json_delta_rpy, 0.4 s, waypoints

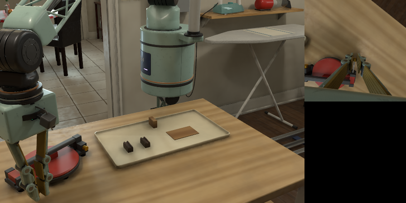R 786 764 49, 0 0 -100, 90 43 0, 13. Camera 808 1423 538, -41 -82 -40, -89 45 0

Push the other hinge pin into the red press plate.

{"arm": {"position": {"x": 9.8, "y": -20.3, "z": 0.3}, "grip": 0.00}}
